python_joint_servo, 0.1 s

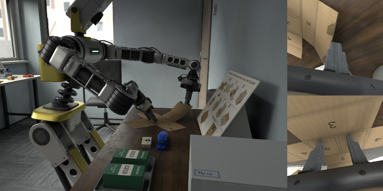R joints 56 10 -94 108 -156 74 -116, 362 107 17, 45 36 -81, -63 78 0, 44. L joints 84 35 -97 52 112 -85 -37, 540 252 77, -18 -29 -94, 75 58 -33, 0. Torso joints 355. Base. Camera 496 -993 363, -16 97 -20, 99 16 0
right.servo_j([0.983, 0.180, -1.644, 1.888, -2.725, 1.293, -2.021])
right.gripper.move(0.044)
left.servo_j([1.463, 0.612, -1.691, 0.911, 1.953, -1.475, -0.644])
left.gripper.move(0.000)
torso.move(0.355)
base.move(0.000, 0.000, 0.000)

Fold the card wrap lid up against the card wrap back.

right.servo_j([0.978, 0.177, -1.648, 1.873, -2.722, 1.286, -2.023])
left.servo_j([1.439, 0.592, -1.683, 0.862, 1.950, -1.472, -0.675])
